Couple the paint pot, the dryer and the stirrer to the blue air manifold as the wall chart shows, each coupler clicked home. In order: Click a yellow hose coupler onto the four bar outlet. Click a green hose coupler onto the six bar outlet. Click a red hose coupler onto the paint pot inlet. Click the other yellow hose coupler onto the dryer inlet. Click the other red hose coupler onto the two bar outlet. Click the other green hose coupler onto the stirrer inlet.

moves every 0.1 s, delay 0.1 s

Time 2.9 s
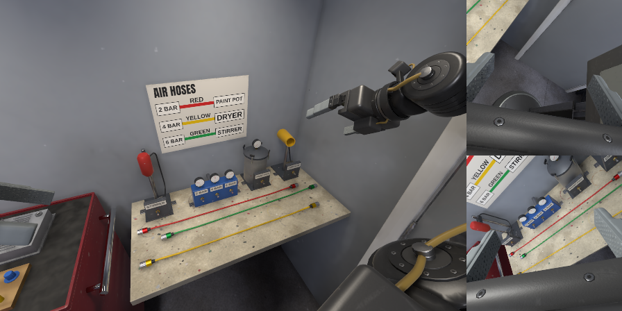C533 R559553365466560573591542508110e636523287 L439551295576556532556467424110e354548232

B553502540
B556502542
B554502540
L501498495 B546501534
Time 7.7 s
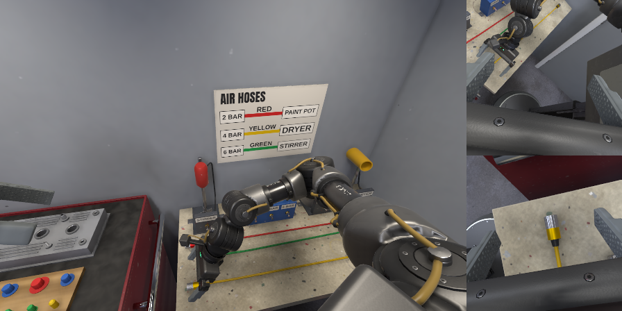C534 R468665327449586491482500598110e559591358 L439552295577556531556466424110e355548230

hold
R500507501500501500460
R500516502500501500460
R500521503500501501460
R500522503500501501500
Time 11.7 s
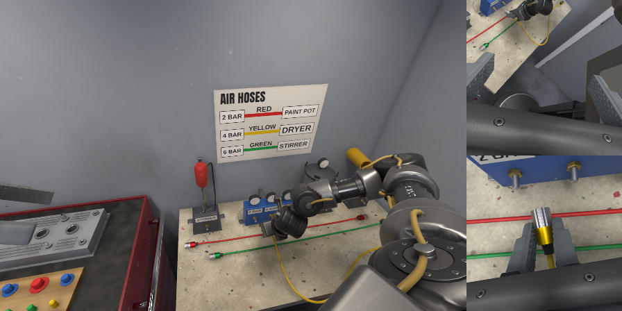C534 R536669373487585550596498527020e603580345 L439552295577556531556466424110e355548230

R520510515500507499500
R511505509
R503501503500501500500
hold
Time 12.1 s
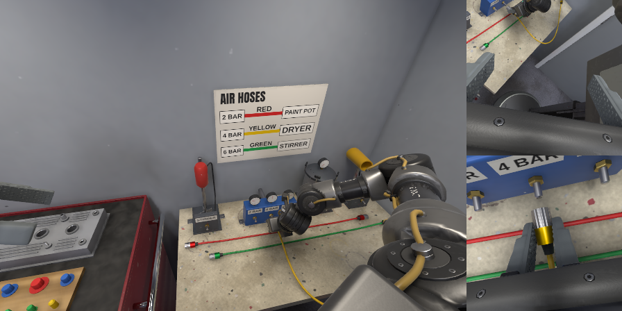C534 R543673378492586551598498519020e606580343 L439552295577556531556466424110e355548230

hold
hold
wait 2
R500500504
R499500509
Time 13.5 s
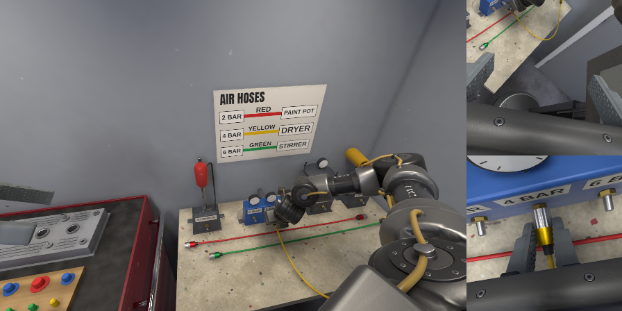C533 R542673387492587549598498519020e603580346 L439552295577556531556467424110e355548232

R498501508
R499500503
R499500500
R500500497 L500500502
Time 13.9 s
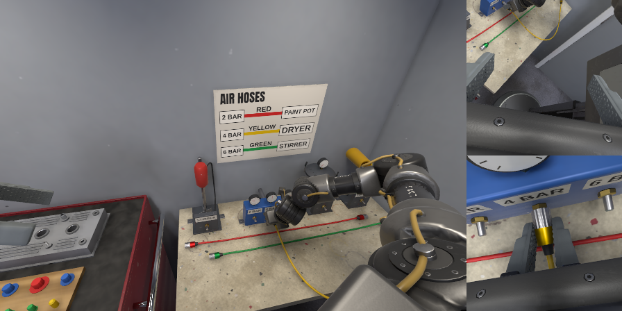C534 R542673385493586550598498519020e603580345 L439552295577556531556466424110e355548230

hold
hold
R500499499500500500500
hold
hold
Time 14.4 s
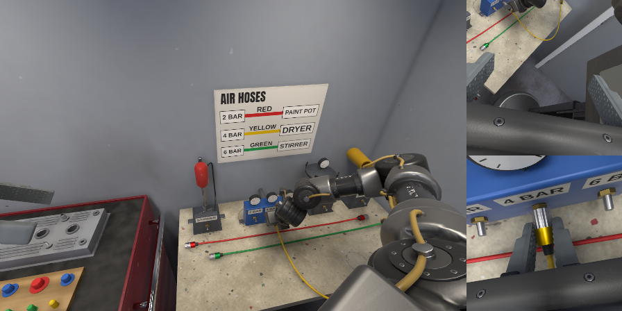C534 R543673385493586551598498518020e604580344 L439552295577556531556466424110e355548230

hold
L500500499
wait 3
R501499499500500500521
hold
hold
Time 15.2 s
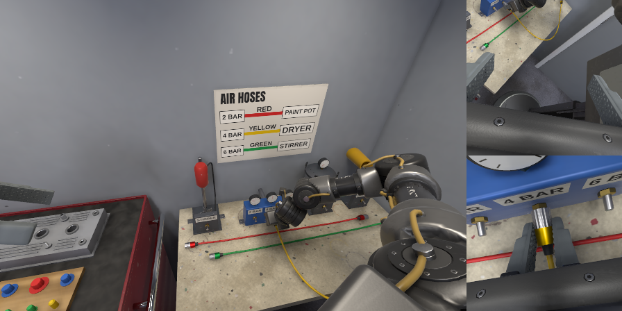C534 R542673385492586551598498518020e604580344 L439552295577556531556466424110e355548230

R500500500
hold
R500494496500501500500 L499500500
R504483490501504500500
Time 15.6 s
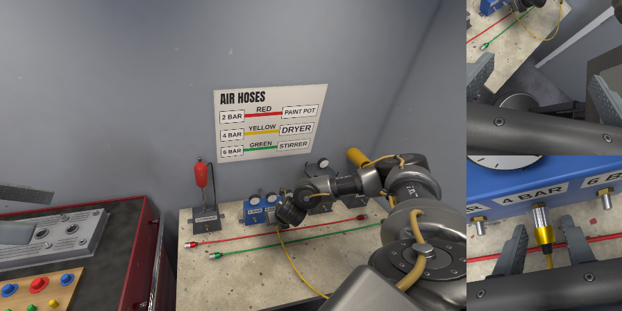C534 R543673385492586551598498518041e604580344 L439552295577556531556466424110e355548230

R518477488501510500500
R538479492501516499500
R554486499502521499500
R563494504502523499500
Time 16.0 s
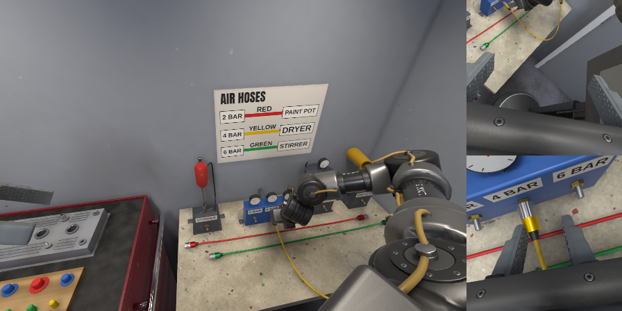C534 R550665381499585553600497505041e608576342 L439552295577556531556466424110e355548230

R567500506501524499500
R568501507501524499500
R567500506502523499500 L500500500
R566500505502523499500
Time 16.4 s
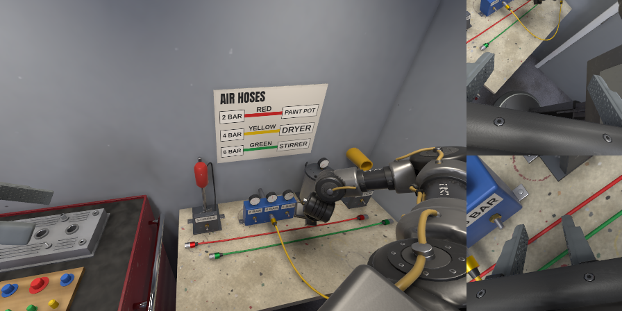C534 R577663383518584552596497471041e617569335 L439552295577556531556466424110e355548230

R566500505502524499500
R565500506502523499500
R565500506501523499500
R566500505501523499500
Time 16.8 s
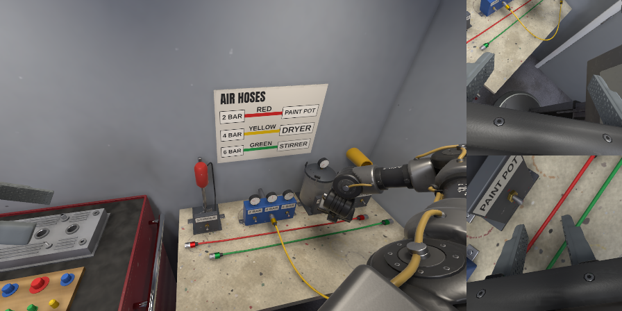C534 R605664385536582545581497441041e622564330 L439552295577556531556466424110e355548230

R564500504502523499500
R565499504502523499500
R564501504502523499500
R564503504501523499500
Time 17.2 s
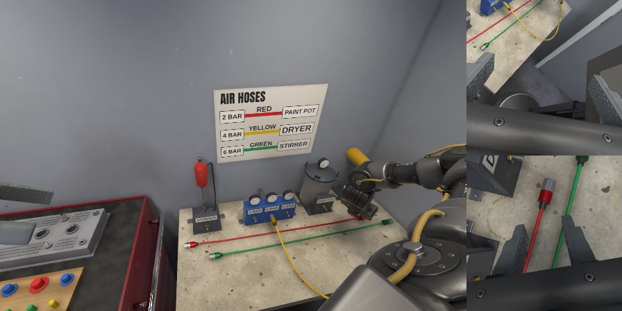C534 R633664387550581532556498417041e624563328 L439552295577556531556466424110e355548230

R560506503501521499500
R556509502501518499500
R544510502502514499500
R531508501501510499500
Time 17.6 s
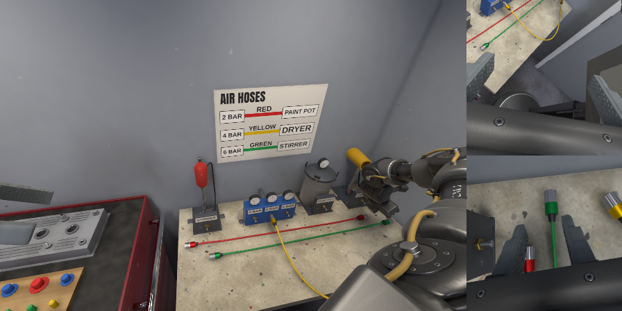C534 R659666388558580516528499404041e621568331 L439552295577556531556466424110e355548230

R518505501501506499500
R507502500
hold
hold
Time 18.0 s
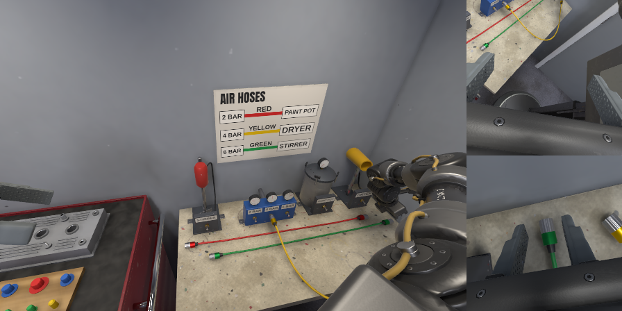C534 R668669388560579512518500402041e618573334 L439552295577556531556466424110e355548230

hold
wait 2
R499500501
hold
hold
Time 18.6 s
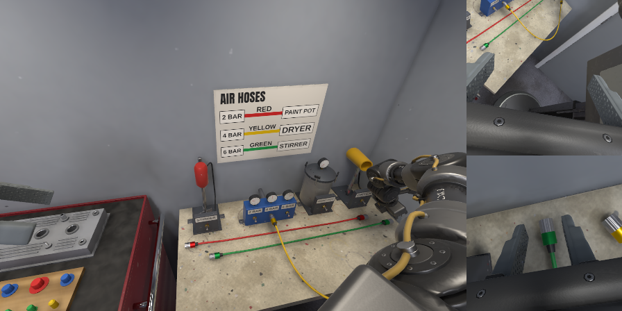C534 R668669388560579512519500402041e618573334 L439552295577556531556466424110e355548230

R500501500
R500509500e494505505
R500517500499499500500
R499523501
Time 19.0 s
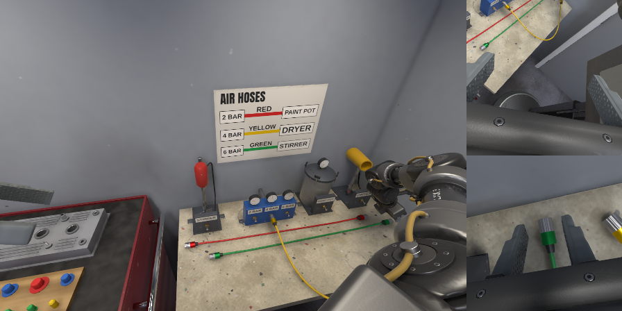C534 R668671389560579512519500402041e617574335 L439552295577556531556466424110e355548230

R500525499
R500522500
R500517500
R500509499
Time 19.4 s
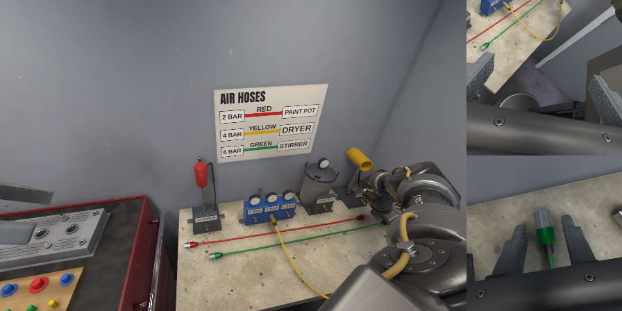C534 R668681388560579511519499402041e611583337 L439552295577556531556466424110e355548230

R499503500
hold
hold
R500500500500500500460
hold
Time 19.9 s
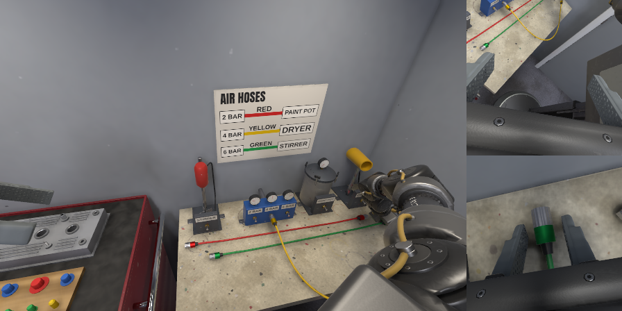C534 R668682389560579512519500402041e610585338 L439552295577556531556466424110e355548230

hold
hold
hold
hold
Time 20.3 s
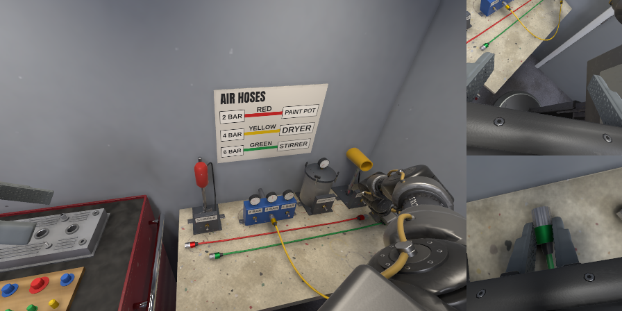C534 R668682389560579512519500402020e610585338 L439552295577556531556466424110e355548230

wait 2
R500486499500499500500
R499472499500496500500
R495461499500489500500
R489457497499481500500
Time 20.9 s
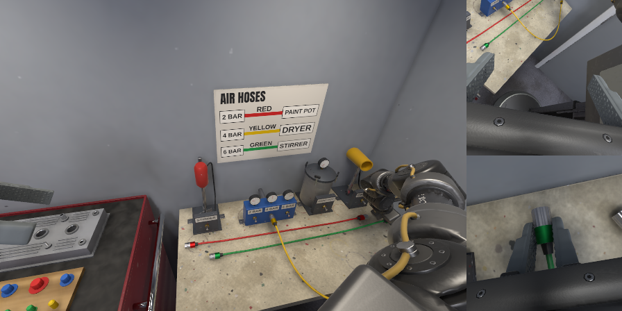C534 R668677388560579513522500402020e614579336 L439552295577556531556466424110e355548230

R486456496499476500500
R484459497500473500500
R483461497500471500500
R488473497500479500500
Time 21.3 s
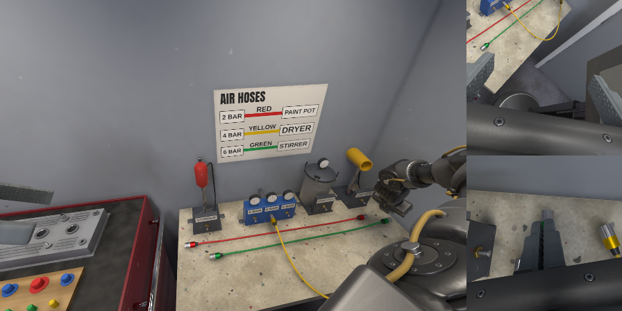C534 R662659388554579530551498414000e628559324 L439552295577556531556466424110e355548230

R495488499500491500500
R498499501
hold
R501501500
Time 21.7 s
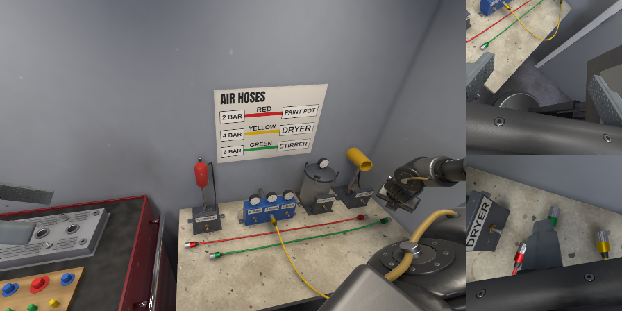C534 R659652387548579540566498425000e631551318 L439552295577556531556466424110e355548230

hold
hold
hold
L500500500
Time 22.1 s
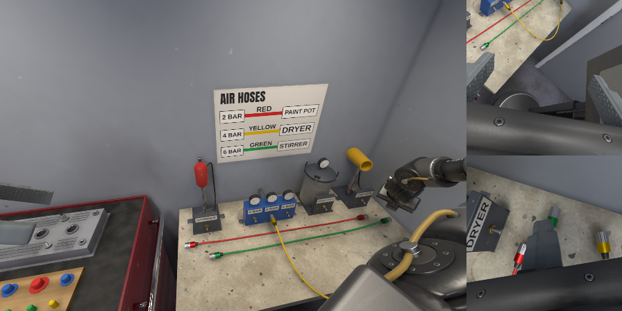C534 R659653387547579540566498425000e631551317 L439552295577556531556466424110e355548230

hold
R502503501500503500540
R505508502500507500500
R508515504501513500500
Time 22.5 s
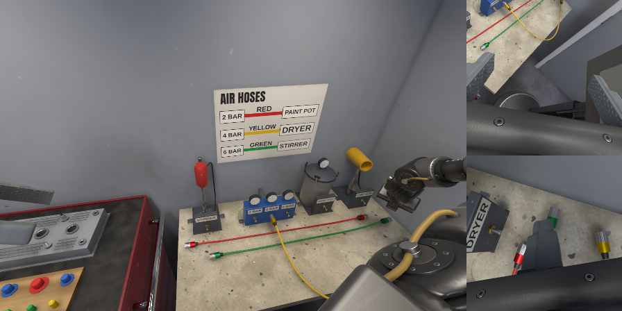C534 R660653387548579539565498424000e631551318 L439552295577556531556466424110e355548230

R511522506501518501500
R513525508501521501500
R513525508500521500500
R511521506500519500500
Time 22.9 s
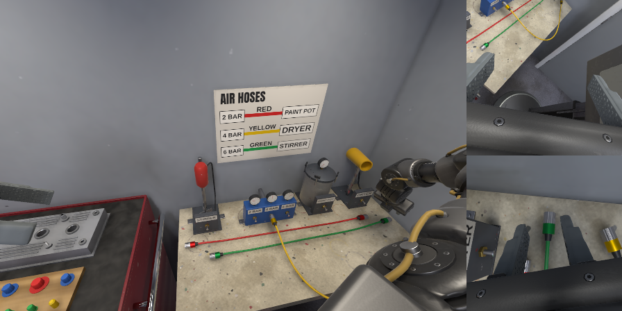C534 R664661389555579528546500411040e626561326 L439552295577556531556466424110e355548230

R507515504500514500500
R504508501501509500500
R502503500
hold
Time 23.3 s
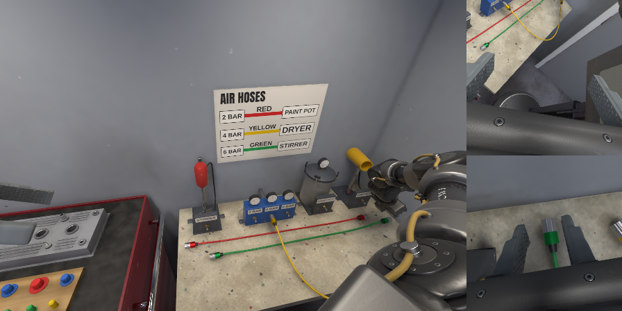C534 R668668391559579516526500403040e618573334 L439552295577556531556466424110e355548230

hold
hold
hold
hold
R500499499
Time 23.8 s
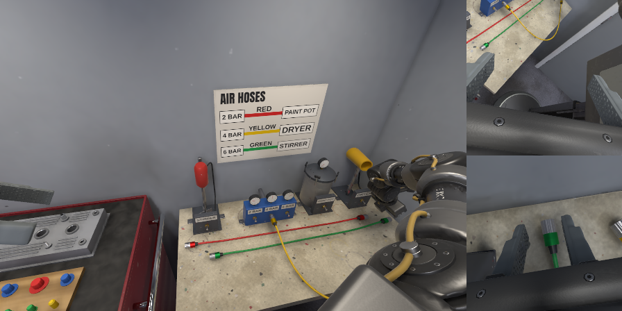C534 R668669391559579516525500403040e618573334 L439552295577556531556466424110e355548230

hold
hold
hold
R500509499499500500500
R499518498
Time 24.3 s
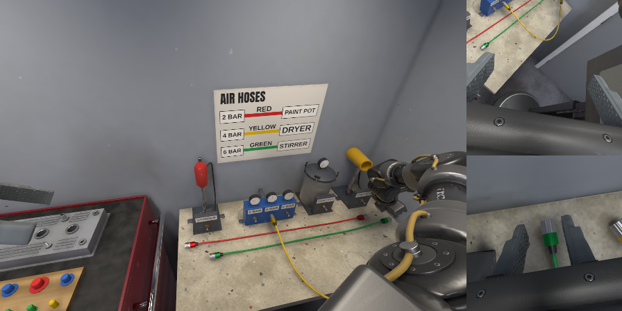C534 R668668391559579516525501403040e618573334 L439552295577556531556466424110e355548230

R499524499
R499525500500499500500
R499522499
R500517499
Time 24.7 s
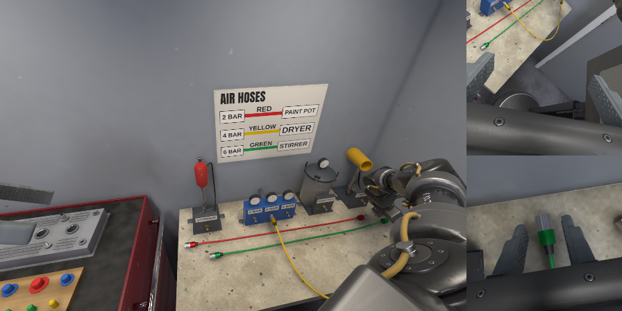C534 R668677390559579515525499403040e614580336 L439552295577556531556466424110e355548230

R500509500
hold
hold
R499499499500500500460
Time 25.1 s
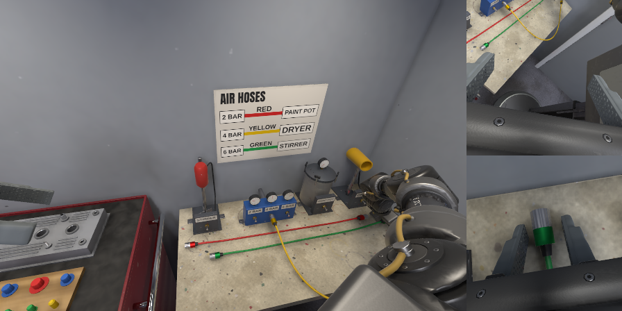C534 R668682390559579515526500403040e611585337 L439552295577556531556466424110e355548230

hold
R500500500
hold
hold
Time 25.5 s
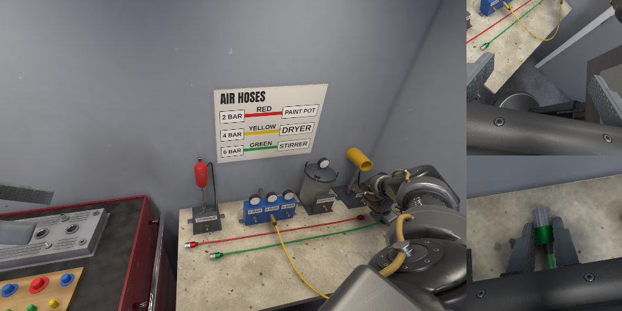C534 R668682390559579515526500403020e611585337 L439552295577556531556466424110e355548230

hold
R500487500500499500500
R498474499500497500500
R495461498500490499500
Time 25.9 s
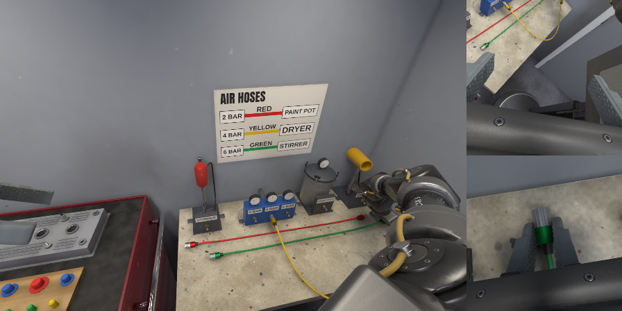C534 R668680390559579516526499404020e612583336 L439552295577556531556466424110e355548230

R489456496500481499500
R486455494499476500500
R484457493499473500500
R483459494499472500500
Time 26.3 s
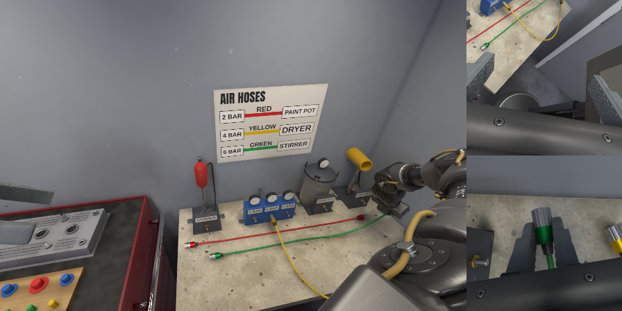C534 R664664389555578528548498412020e625563327 L439552295577556531556466424110e355548230

R483461494499472500500e519457464
R481461494499472500500e516463465
R477464493499472500500
R466473492499472500500
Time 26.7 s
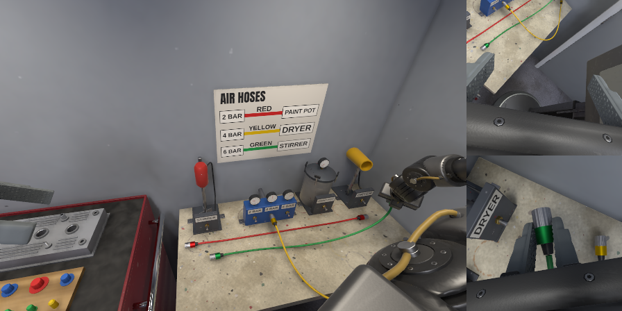C534 R656647386541579547578496438020e634544312 L439552295577556531556466424110e355548230

R453484492500473500500
R443499493500478500500
R438511494499482500500
R436519495499484500500
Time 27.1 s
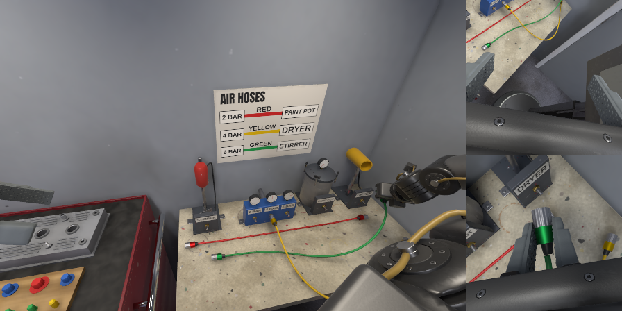C534 R639640383522579558595495470020e635536305 L439552295577556531556466424110e355548231

R438521495499486500500
R438521494500487500500
R438521493500487500500
R437521493500486500500
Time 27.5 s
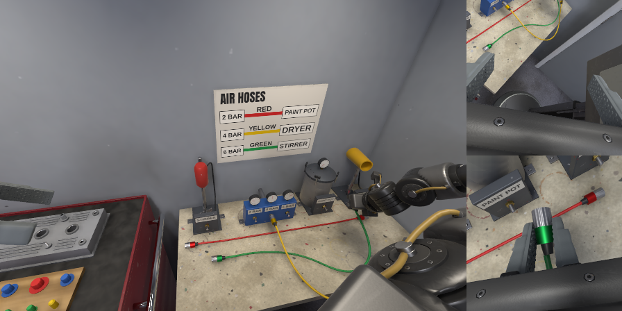C534 R612648381510579560599494491020e633542311 L439552295577556531556466424110e355548230

R439520493499487500500
R440521494499488501500
R444522496500489500500
R452522499500492500500
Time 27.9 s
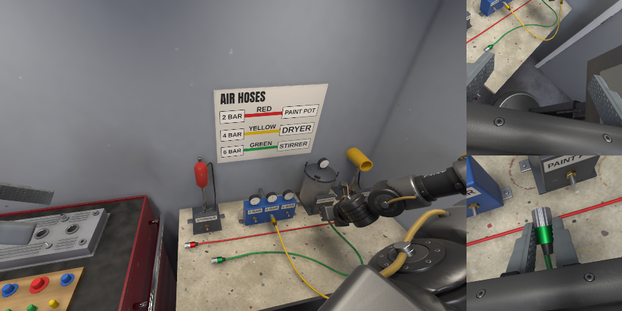C534 R586657379499580560599494510020e630553321 L439552295577556531556466424110e355548230

R463521501500495500500
R469521504
R472521505500499500500
R477519506
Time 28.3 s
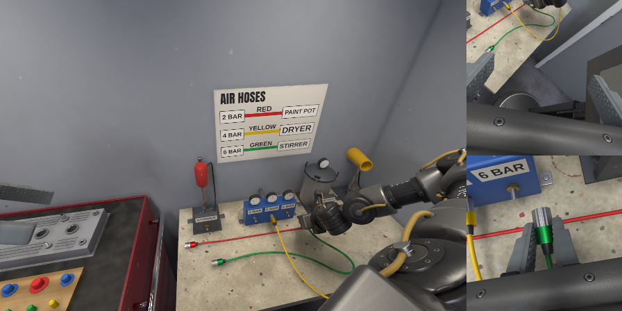C534 R569666379493580560598494518020e623566329 L439552295577556531556466424110e355548230

R482516505
R489509503
hold
hold
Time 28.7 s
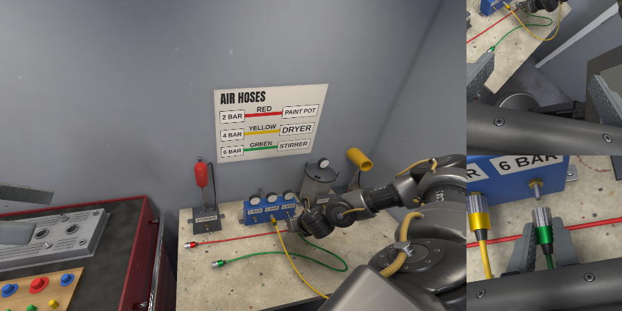C534 R561673382494580560598494519020e618575333 L439552295577556531556466424110e355548230

hold
R500500499
hold
hold
